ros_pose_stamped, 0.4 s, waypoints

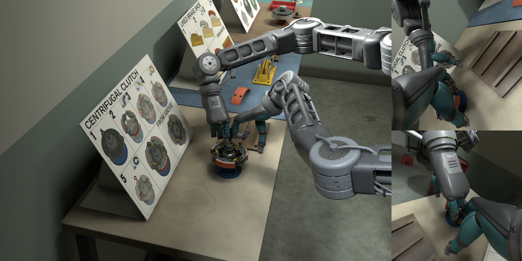R 498 -293 60, -12 2 -99, -8 100 3, 53, tips 15 2 126, 15 96 127, 7 44 64, -11 42 58. L 439 -252 62, 14 27 -95, -89 46 0, 56, tips 15 2 124, 15 -95 125, 6 -43 74, -10 -40 66. Base. Camera 656 793 802, -6 -84 -55, -100 7 1
right_pose: {position: {x: 0.4976, y: -0.2934, z: 0.0597}, orientation: {x: 0.043, y: -0.997, z: -0.015, w: 0.059}}
right_gripper: {position: 0.0531}
right_thumb: {thumb_x: 0.0150, thumb_y: 0.0022, thumb_z: 0.1260}
right_index: {index_x: 0.0153, index_y: 0.0962, index_z: 0.1266}
right_middle: {middle_x: 0.0066, middle_y: 0.0444, middle_z: 0.0642}
right_ring: {ring_x: -0.0106, ring_y: 0.0423, ring_z: 0.0577}
left_pose: {position: {x: 0.4395, y: -0.2519, z: 0.0625}, orientation: {x: -0.515, y: 0.843, z: 0.079, w: 0.132}}
left_gripper: {position: 0.0561}
left_thumb: {thumb_x: 0.0153, thumb_y: 0.0017, thumb_z: 0.1240}
left_index: {index_x: 0.0149, index_y: -0.0954, index_z: 0.1252}
left_middle: {middle_x: 0.0062, middle_y: -0.0435, middle_z: 0.0744}
left_ring: {ring_x: -0.0098, ring_y: -0.0402, ring_z: 0.0661}
base: {forward: 0.0000, left: 0.0000, turn_left: 0.000}

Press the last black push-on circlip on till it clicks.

right_pose: {position: {x: 0.4976, y: -0.2919, z: 0.0589}, orientation: {x: 0.043, y: -0.997, z: -0.012, w: 0.059}}
right_gripper: {position: 0.0516}
right_thumb: {thumb_x: 0.0149, thumb_y: 0.0015, thumb_z: 0.1263}
right_index: {index_x: 0.0154, index_y: 0.0928, index_z: 0.1271}
right_middle: {middle_x: 0.0066, middle_y: 0.0444, middle_z: 0.0641}
right_ring: {ring_x: -0.0107, ring_y: 0.0423, ring_z: 0.0576}
left_pose: {position: {x: 0.4415, y: -0.2470, z: 0.0622}, orientation: {x: -0.523, y: 0.838, z: 0.081, w: 0.134}}
left_gripper: {position: 0.0534}
left_index: {index_x: 0.0109, index_y: -0.0896, index_z: 0.1256}
left_middle: {middle_x: 0.0063, middle_y: -0.0435, middle_z: 0.0745}
left_ring: {ring_x: -0.0098, ring_y: -0.0402, ring_z: 0.0658}
base: {forward: 0.0001, left: 0.0000, turn_left: 0.000}
